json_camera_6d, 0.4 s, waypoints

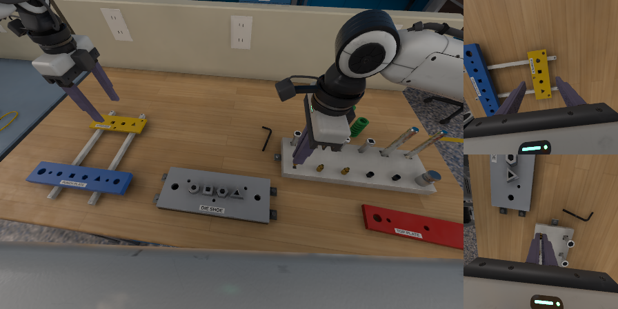R 166 6 440, 0 56 83, 14 -82 55, 6. L -371 -141 525, 0 56 83, 14 -82 55, 80. Camera 446, 0 -56 -83
{"right": {"position": [0.166, 0.006, 0.440], "rotation": [-0.990, -0.116, 0.074, 0.138, -0.824, 0.550], "gripper": 0.006}, "left": {"position": [-0.371, -0.141, 0.525], "rotation": [-0.990, -0.115, 0.078, 0.139, -0.823, 0.550], "gripper": 0.080}}

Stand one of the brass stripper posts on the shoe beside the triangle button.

{"right": {"position": [0.071, 0.031, 0.399], "rotation": [-0.991, -0.115, 0.075, 0.137, -0.823, 0.552], "gripper": 0.000}, "left": {"position": [-0.371, -0.140, 0.525], "rotation": [-0.990, -0.114, 0.079, 0.139, -0.823, 0.551], "gripper": 0.080}}
